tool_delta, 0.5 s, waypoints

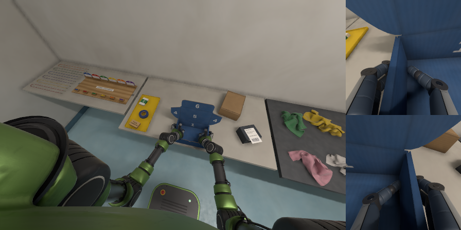R 262 868 437, 36 57 74, 93 -28 -24, 5, tips 0 -11 145, 12 13 146, -12 8 146. L 36 867 493, 3 57 82, 93 28 -23, 13, tips 0 17 145, 12 -16 147, -12 -10 147. Base. Head 15 55. Camera 1698, 0 82 57, 100 0 0

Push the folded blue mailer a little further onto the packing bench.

R520501532499500501495t500510497i500488495m500489495 L524502535497502501487t500487495i500511496m500509496 B500500500 E501500
